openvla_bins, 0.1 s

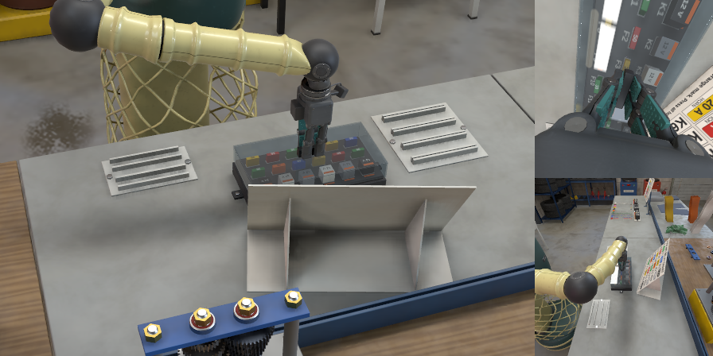R 97 -69 1956, -3 75 66, 31 64 -71, 14. Base. Camera 1336, 2 -75 -66

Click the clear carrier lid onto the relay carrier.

128 132 131 128 128 128 0 128 128 128
